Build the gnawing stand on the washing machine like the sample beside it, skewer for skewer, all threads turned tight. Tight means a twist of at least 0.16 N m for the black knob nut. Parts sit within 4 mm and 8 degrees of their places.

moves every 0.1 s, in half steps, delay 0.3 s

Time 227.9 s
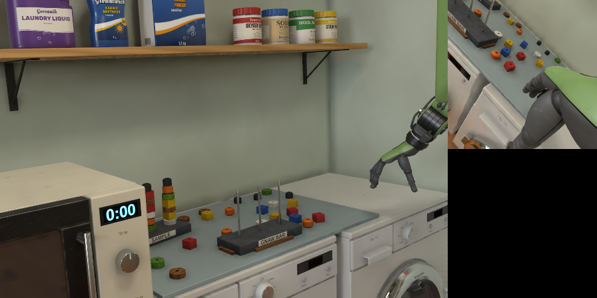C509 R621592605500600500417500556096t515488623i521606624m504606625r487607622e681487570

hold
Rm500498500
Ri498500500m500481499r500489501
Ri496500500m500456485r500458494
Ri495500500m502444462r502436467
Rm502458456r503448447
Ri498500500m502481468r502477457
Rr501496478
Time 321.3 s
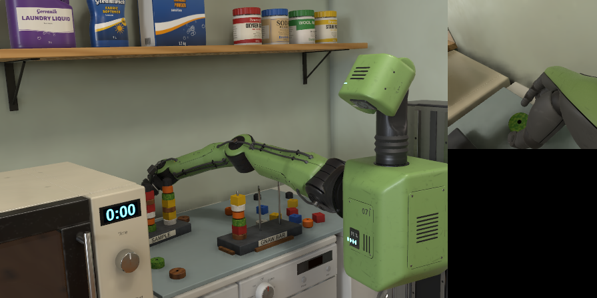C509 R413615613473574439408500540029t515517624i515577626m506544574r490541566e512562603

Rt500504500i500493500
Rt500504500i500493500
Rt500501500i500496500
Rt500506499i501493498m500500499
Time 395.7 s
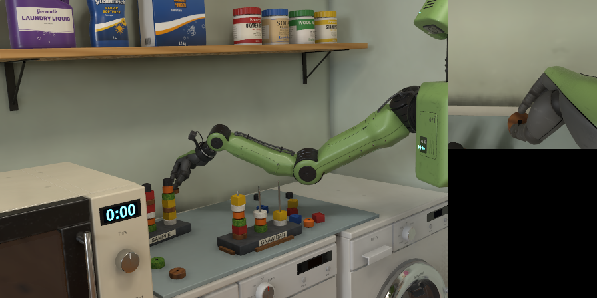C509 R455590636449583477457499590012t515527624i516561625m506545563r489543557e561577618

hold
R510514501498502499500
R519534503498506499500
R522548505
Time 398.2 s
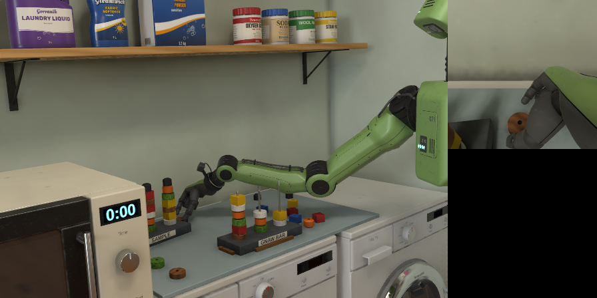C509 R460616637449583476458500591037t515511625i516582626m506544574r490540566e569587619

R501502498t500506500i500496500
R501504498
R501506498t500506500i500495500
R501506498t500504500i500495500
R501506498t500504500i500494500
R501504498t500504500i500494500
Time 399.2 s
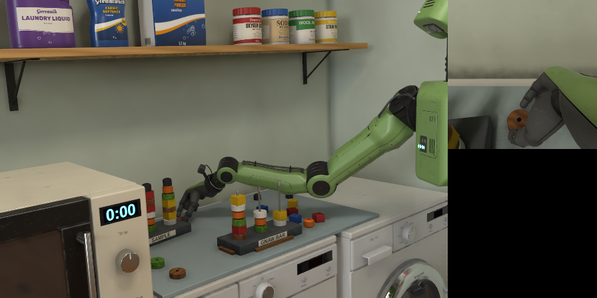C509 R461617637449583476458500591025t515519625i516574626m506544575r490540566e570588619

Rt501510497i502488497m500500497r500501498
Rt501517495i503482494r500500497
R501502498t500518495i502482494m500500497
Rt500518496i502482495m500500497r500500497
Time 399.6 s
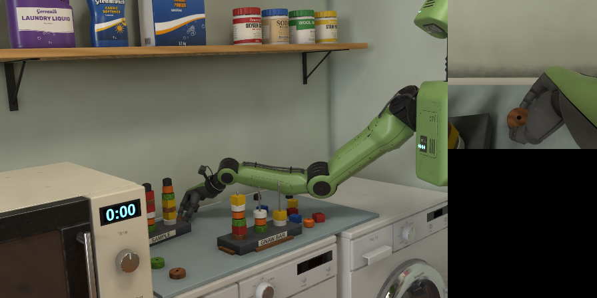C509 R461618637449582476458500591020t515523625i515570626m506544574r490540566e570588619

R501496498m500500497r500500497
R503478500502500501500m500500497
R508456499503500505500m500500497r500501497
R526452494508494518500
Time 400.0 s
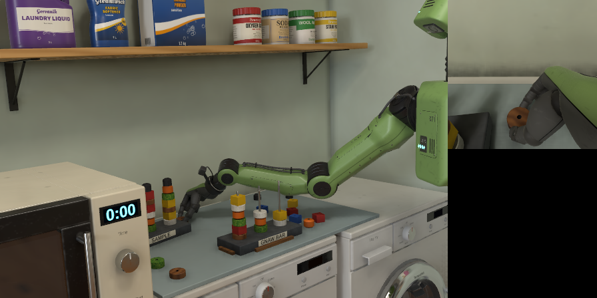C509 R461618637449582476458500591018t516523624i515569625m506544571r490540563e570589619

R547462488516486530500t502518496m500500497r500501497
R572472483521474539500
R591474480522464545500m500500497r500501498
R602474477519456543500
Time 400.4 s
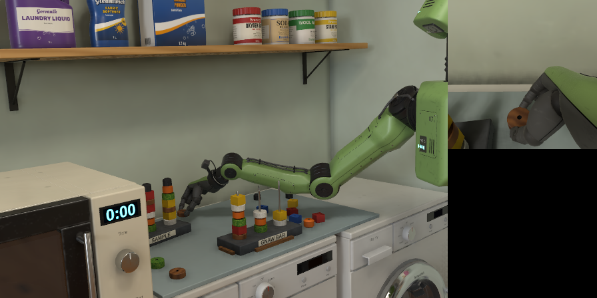C509 R464611636444580478457495590019t515523624i515569625m506544567r490541559e574591621

R603470472517446536500
R597466470516440524500m500501499r500501499
R587464469514434512500
R573464468513432500500
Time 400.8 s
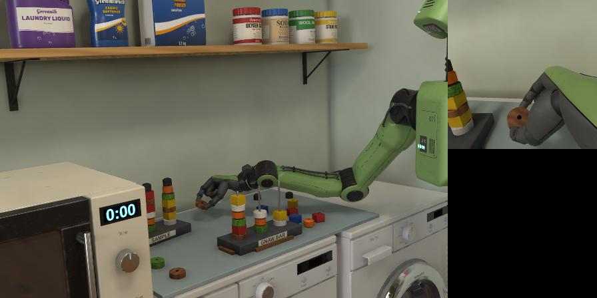C509 R481604633428564474442466574019t515523624i515569625m506544564r490542557e602597640

R560462464513434490500
R550462464514434483500
R545462463514436478500
R543460463517438475500
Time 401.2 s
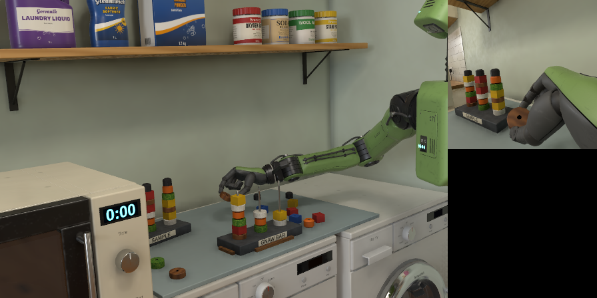C509 R500597625440561449420452537019t515523624i515569625m506545563r490543556e618572664

R543458463518440473500
R544456461518442473500
R547456461518444470500
R544460464518448473500
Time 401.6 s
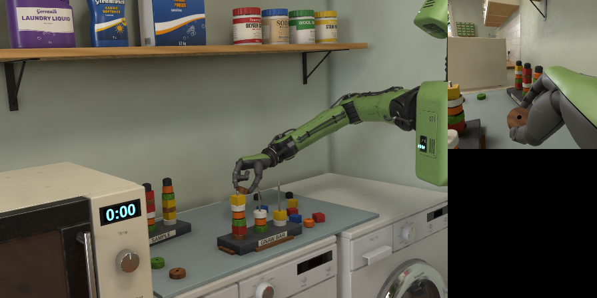C509 R511590617472572436408462497019t515523624i515569625m506545563r490543556e608536672

R539464470515456476500
R532470478511466481500
R526478485510476485500
R515488492507488492500
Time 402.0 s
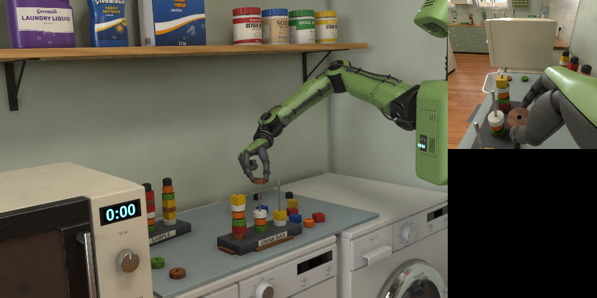C509 R522582609515582444413484454019t515523624i515569625m506545563r490543556e595510663

R505496497501496498500
hold
hold
R512502486500494500500
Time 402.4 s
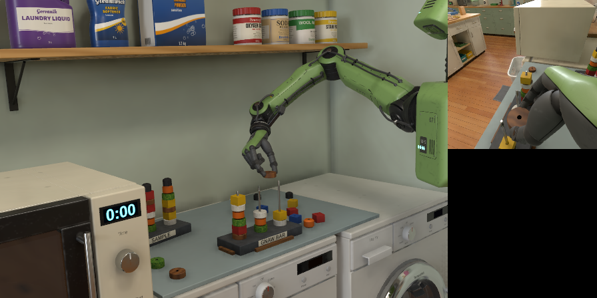C509 R529576605537583458425500434019t515523624i515569625m506545563r490543556e588500656

R522504471500490500500
R523504470500490500500
R521504476500492500500
R513506488
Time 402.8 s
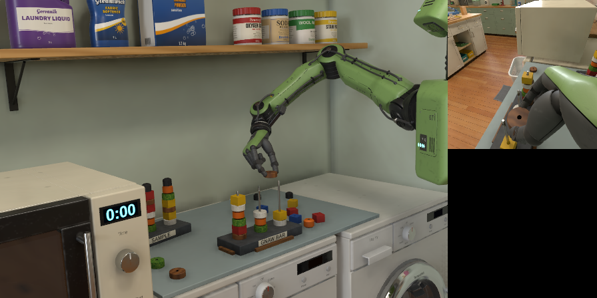C509 R531576604538583458426500433019t515523624i515569625m506545563r490543556e588500656

R503506497
R500506500498502499500
R500508500
R500510500500502500500
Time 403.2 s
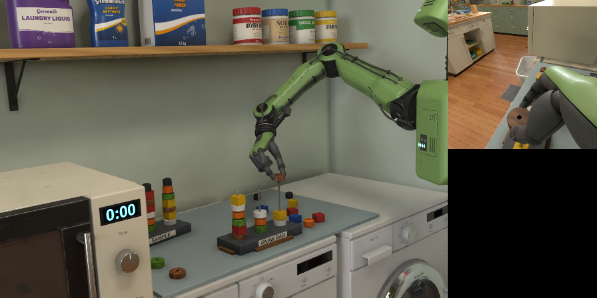C509 R535578599540583461430500429019t515523624i515569625m506545563r490543556e588499655

R498508499
hold
hold
hold
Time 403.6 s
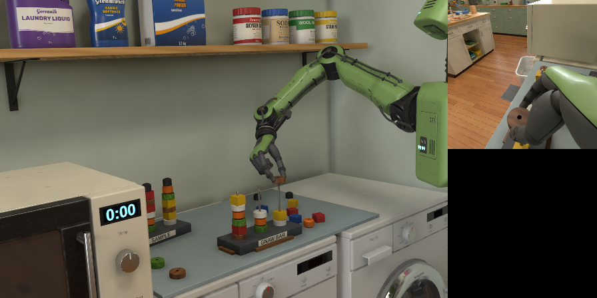C509 R535580600540582460429500430019t515523624i515569625m506545563r490543556e588501656

R502524501500506500500
R504548501500512500500
R504564501500520500500
R503568503500528500500
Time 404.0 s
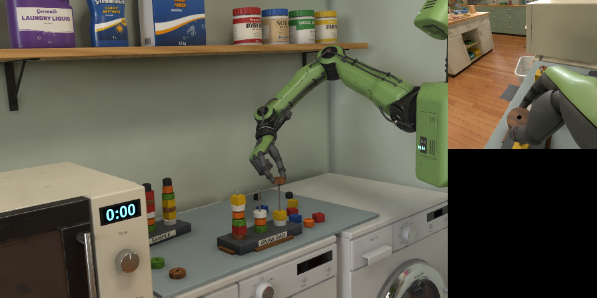C509 R535580599539583460429500430019t515523624i515569625m506545563r490543556e588501656

R503562503500530500500
R503552503502526501500
R502536501502520501500
R503522500500514500500
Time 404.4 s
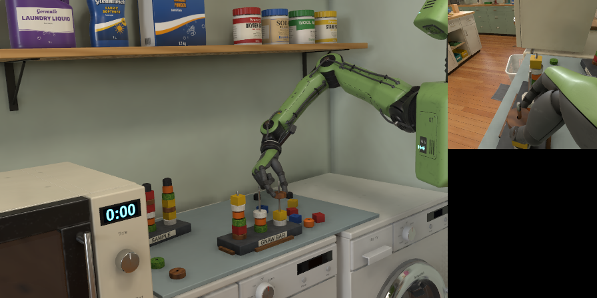C509 R535592600534582454419500441019t515523624i515569625m506545563r490543556e589508659

R500510500
R500504500
hold
R501500498500500500500
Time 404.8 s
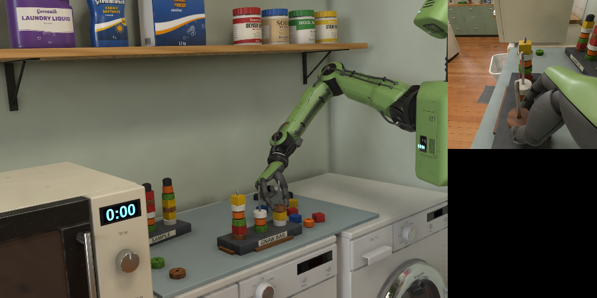C509 R536601600526582450411500454019t515523624i515569626m506545563r490543556e591514663

Rt501513497i501486497
Rt500504499i500495499
Rt500499500i500501500
R500502500t500498500i501502500
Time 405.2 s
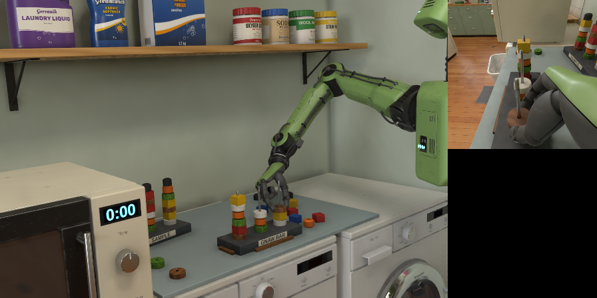C509 R536601600525583450411500455019t515524624i515569626m506545563r490543556e592515663

R500500500500498500500t500497500i501503500
R498484499500490500500t500496500i500504500
R497468500500480500500t500493500i500508500m500499505r500498504
R495466509500480500500i500506500m500499506r500499505
R493474520497484500500i500503500m500500506r500499505
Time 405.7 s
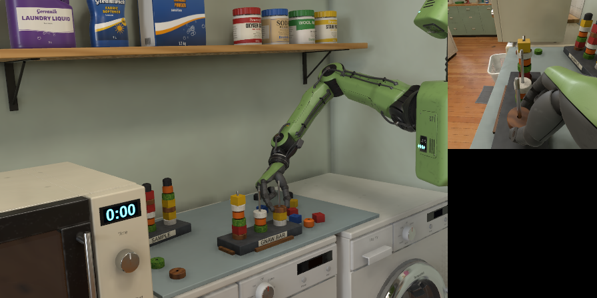C509 R536601600525583450411500455022t515522624i515572626m506545563r490543556e591515663

R495490540496490499500t500499500m500500506r500499506
R495504559494494498500m500499505
R500516579493496496500m500499504r500499504
R510526593493496496500
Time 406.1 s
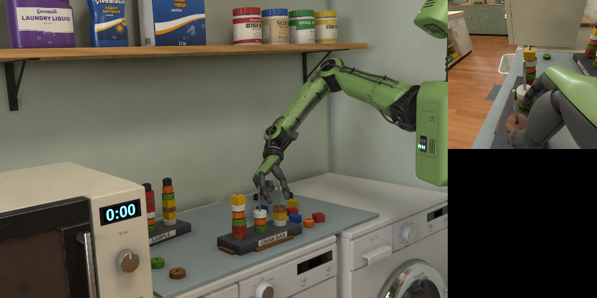C509 R535595602532582453418499443032t515515624i515579626m506544568r490542561e590511661

R518532602493498496500
R525532606
R529530607
R535526607501500498500
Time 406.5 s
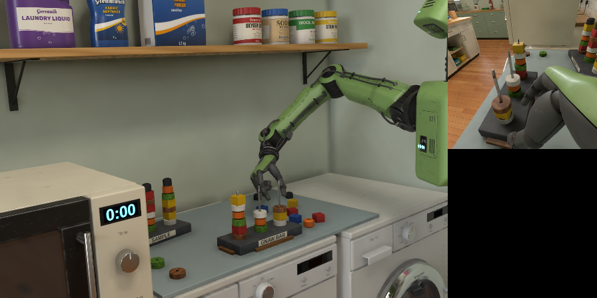C509 R535598618536579450420498440031t515515624i515579626m506543574r490540566e592517664

R538524606504502498500
R542522602506504500500
R540518592507504501500
R536512578507504501500
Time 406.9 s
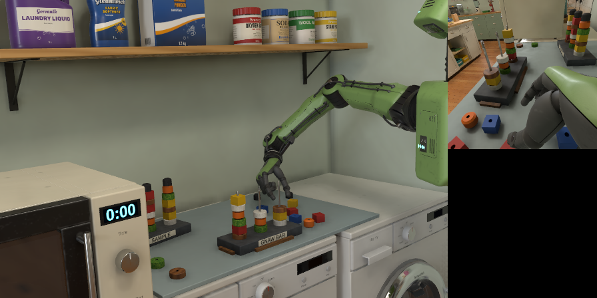C509 R540604639536577448420497440031t515515624i515579626m506543574r490540566e596526667

R529508559507502501500
R522508542506502502500
R513504522
hold
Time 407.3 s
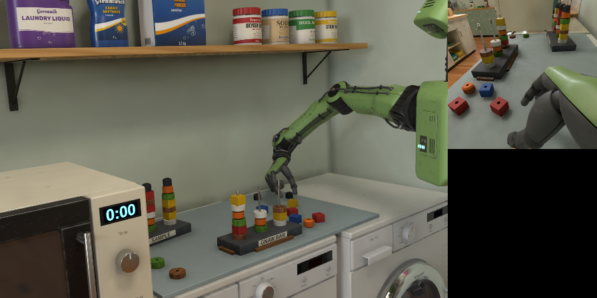C509 R550608662534579450418499443031t515515624i515579626m506543574r490540566e600531669

R498500499501500498500
hold
R498496499
R499484502497500497500
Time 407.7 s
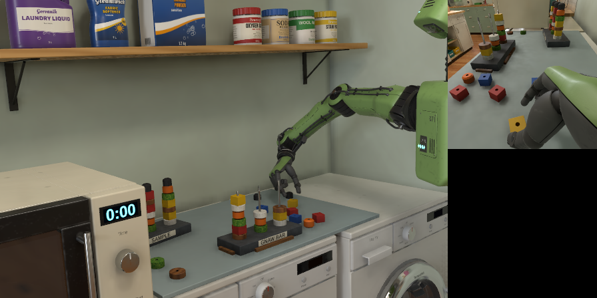C509 R553609668533581451417499444031t515515624i515579626m506543574r490540566e601533669

R497468503494498498500
R496458502493496496500
R496454502492496493500
R497460500494498495500
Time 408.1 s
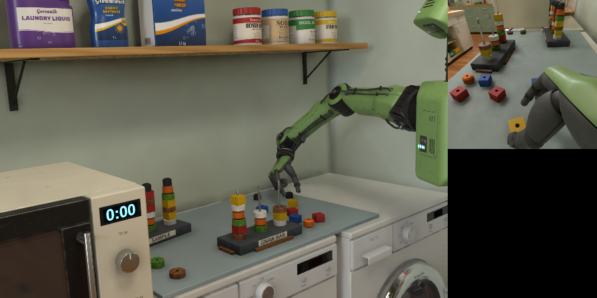C509 R553608668534580451417500444031t515515624i515579626m506543574r490540566e601532669

R497470500495498496500
R500484500
hold
hold
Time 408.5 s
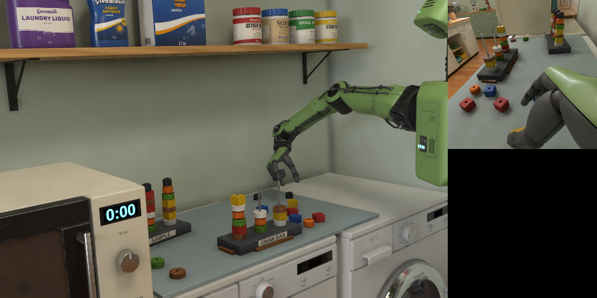C509 R552599668537576447419500442031t515515624i515579626m506543574r490540566e599530669

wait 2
R501504498500500500500
R500516500e500518500
R500534500e500536500
R500546500e500544500
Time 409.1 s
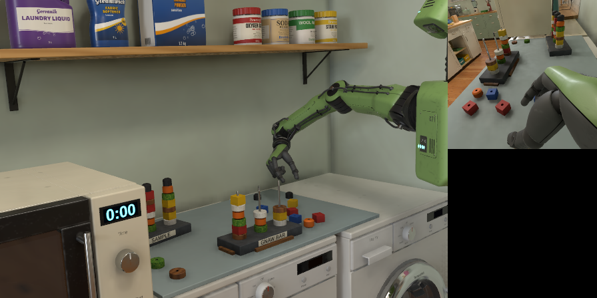C509 R552597668538576447419500441031t515515624i515579626m506543574r490540566e599530668

R499546502e500544500
R500538500e500542500
R498524499e498530499
R498508499
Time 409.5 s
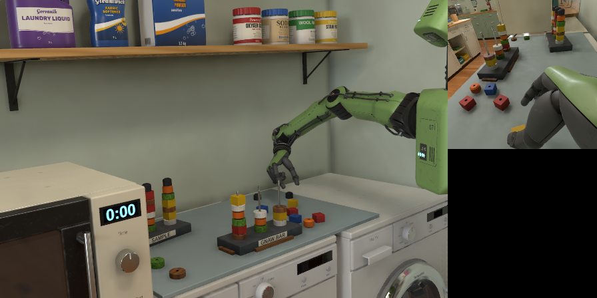C509 R552604668538576447419500441031t515515624i515579626m506543574r490540566e599536668

hold
hold
hold
hold
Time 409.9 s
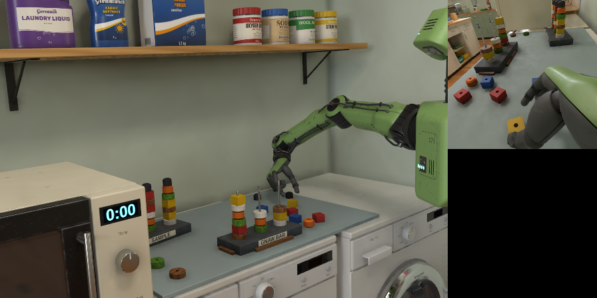C509 R552609669539575447419500441031t515515624i515579626m506543574r490540566e599542668

R507514495t500505500i500494500
R512528489
R511534491500504500500t500505500i500494500
R505534497500512500500t500504500i500494500
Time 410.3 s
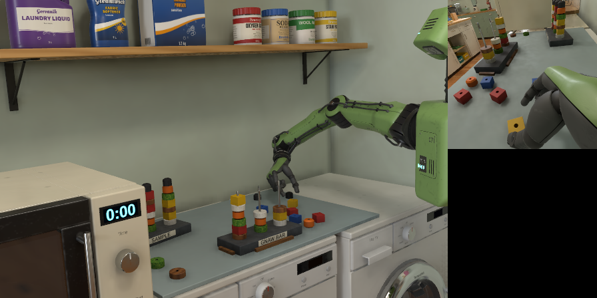C509 R552609668539575447419500441031t515515624i515579626m506543574r490540566e599542668

R503526500500512500500t500504500i500494500
R502518501500510500500t500504500i500493500
R500510500t500504500i500493500
Rt500505500i500493500
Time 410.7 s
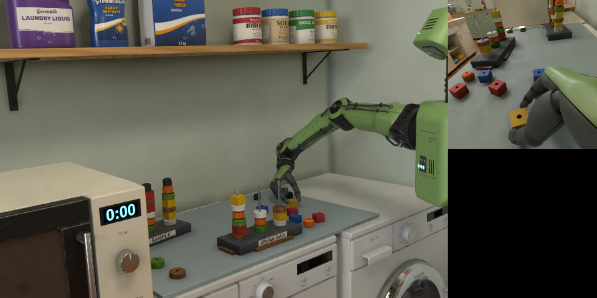C509 R554617667536575445416500446022t515521625i515571626m506543574r490540566e601544669

Rt500504499i500495498
Rt500510497i501490496m500500498r500500498
Rt501517495i503484494m500500497r500500497
Rt501518495
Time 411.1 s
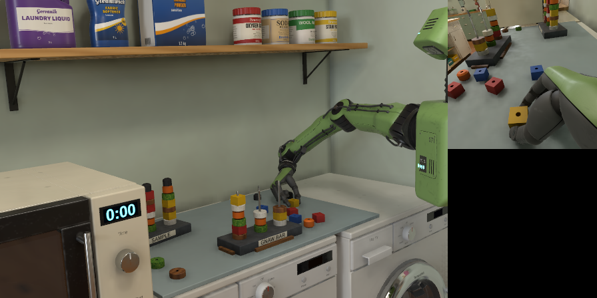C509 R554618667534575444414500448016t515523625i515565626m506543574r490540566e603546670

Rm500500497r500500497
Ri502484495m500500497r500500497
Rm500500497
Rm500500497r500501497
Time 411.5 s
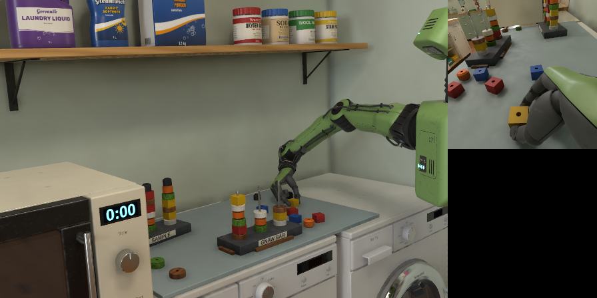C509 R554619667534575444414500448014t515525624i516564625m507544571r490540563e603546670

hold
R500496500500498500500m500500497r500501497
R498476496500488500500
R492456491498478499500m500500497r500501498
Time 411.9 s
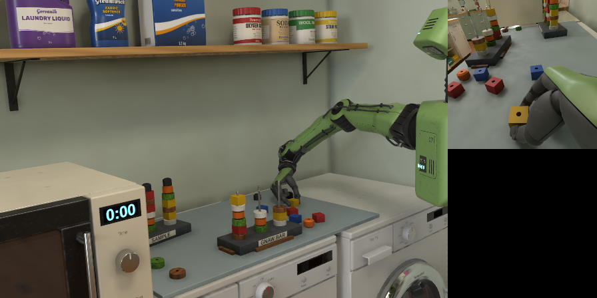C509 R554619667534575444414500448014t515525624i516564625m507544567r490541559e603546670

R481448473496478499500
R468448454494482498500
R458450432494488498500m500501499r500501499
R452452414493494496500
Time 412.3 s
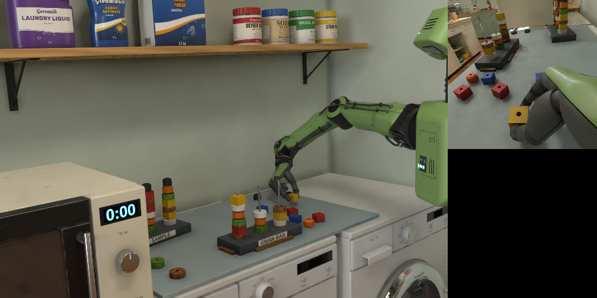C509 R553612666540575447420500440014t515525624i516564625m507544564r490542557e600543669

R452452406494498498500
R453450404496500499500
R457446403
R461444401500502500500
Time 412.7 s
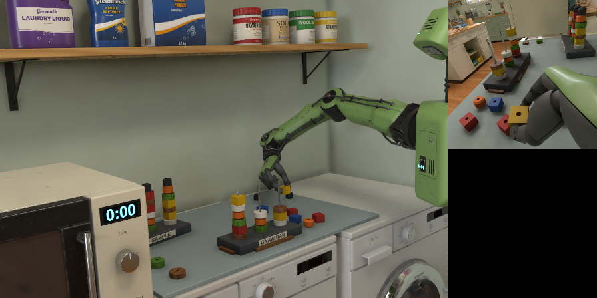C509 R544602650546571447425499433015t515525624i516564625m507545563r490543556e594536666

R464442401502504501500
R470442403503506503500
R476444411505508504500
R483450422506508505500
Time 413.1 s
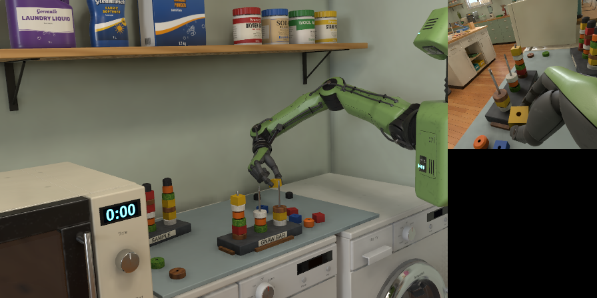C509 R535590629547571447426499433015t515525624i516564625m507545563r490543556e592526663

R488462440505508504500
R492472457503506503500
R495484478502504501500
hold
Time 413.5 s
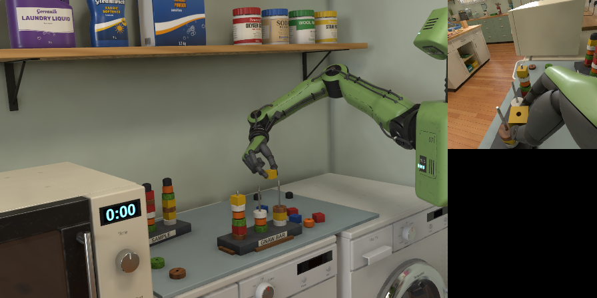C509 R530579611542574448423500437015t515525624i516564625m507545563r490543556e592516659

hold
hold
R514502480500494500500
R526504464500490500500
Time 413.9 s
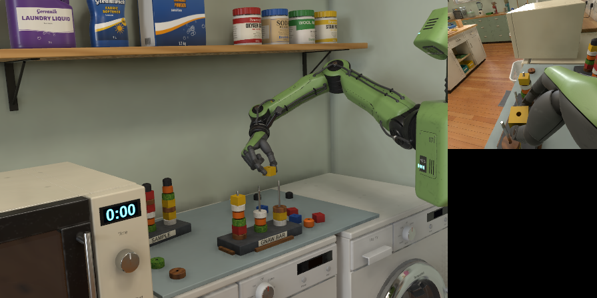C509 R529576607540575448421500439015t515525624i516564625m507545563r490543556e593512658

R527506462500490500500
R523506470500492500500
R514506483
R504506495
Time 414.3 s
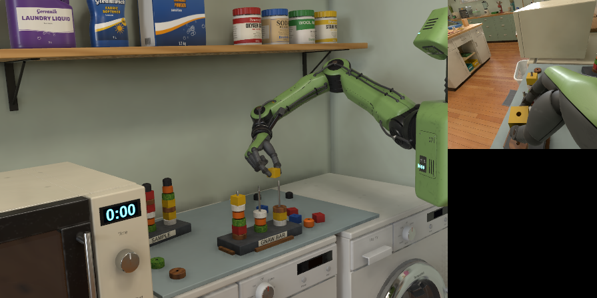C509 R532577603542575450423500436015t515525624i516564625m507545563r490543556e593511657

R500506500
R500508500
R500508500
R500508500
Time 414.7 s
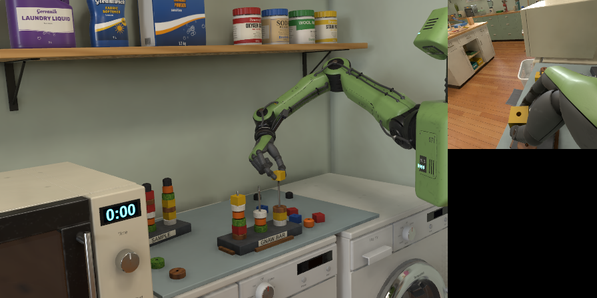C509 R535578599544575451426500433015t515525624i516564625m507545563r490543556e592511657

hold
hold
hold
R501516498500502500500
